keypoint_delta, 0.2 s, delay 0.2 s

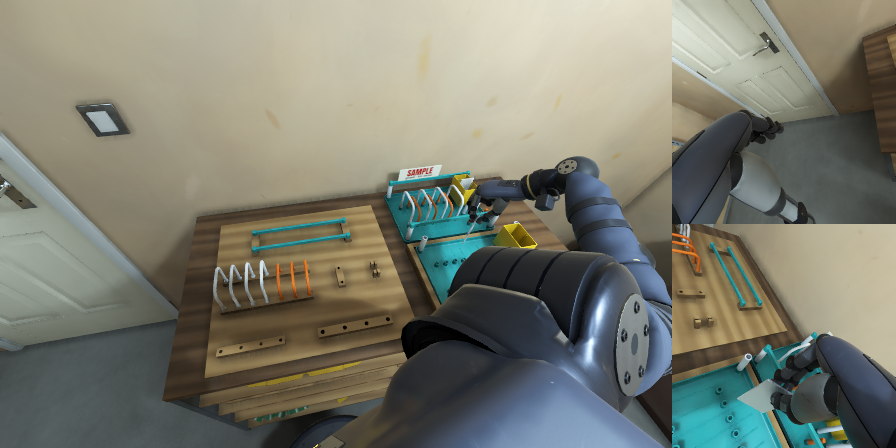R 373 537 493, -10 99 -2, -75 -6 66, 0, tips 15 38 124, 24 52 126, 6 52 126, -10 39 62, -22 40 55. L -464 329 -31, 0 100 0, 66 0 -75, 96, tips 15 12 123, 21 -106 124, 4 -106 125, -13 -107 122, -28 -104 102. Base. Head -41 49. Camera 759, 0 75 66, 100 0 0

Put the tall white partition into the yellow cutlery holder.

R629500519485499491499500502t500505499i499497499m501498499r500500500l500500500 L500500500 B500500500
